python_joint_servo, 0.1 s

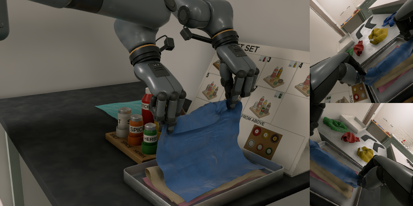R joints 83 22 -83 75 -126 90 -69, 562 44 136, -3 2 -100, 78 -63 -4, 0, tips 14 38 123, 24 49 124, 6 45 64, -14 43 56. L joints 85 62 -101 88 101 -29 -2, 679 200 157, -2 3 -100, -76 65 3, 0, tips 13 -41 124, 24 -50 125, 6 -45 64, -14 -43 56. Torso joints 709. Base. Camera 749 -626 390, -29 91 -28, 95 31 1
right.servo_j([1.446, 0.383, -1.443, 1.311, -2.192, 1.579, -1.200])
right.gripper.move(0.000)
right.move_thumb(0.014, 0.038, 0.123)
right.move_index(0.024, 0.049, 0.124)
right.move_middle(0.006, 0.045, 0.064)
right.move_ring(-0.014, 0.043, 0.056)
left.servo_j([1.487, 1.075, -1.766, 1.530, 1.761, -0.501, -0.028])
left.gripper.move(0.000)
left.move_thumb(0.013, -0.041, 0.124)
left.move_index(0.024, -0.050, 0.125)
left.move_middle(0.006, -0.045, 0.064)
left.move_ring(-0.014, -0.043, 0.056)
torso.move(0.709)
base.move(0.000, 0.000, 0.000)

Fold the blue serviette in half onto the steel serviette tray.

right.servo_j([1.437, 0.380, -1.446, 1.317, -2.195, 1.572, -1.188])
right.move_thumb(0.019, 0.055, 0.117)
right.move_index(0.023, 0.033, 0.117)
right.move_middle(0.006, 0.044, 0.064)
right.move_ring(-0.013, 0.042, 0.057)
left.servo_j([1.486, 1.075, -1.775, 1.534, 1.753, -0.510, -0.021])
left.move_thumb(0.019, -0.059, 0.117)
left.move_index(0.023, -0.033, 0.117)
left.move_middle(0.006, -0.045, 0.063)
left.move_ring(-0.013, -0.042, 0.057)
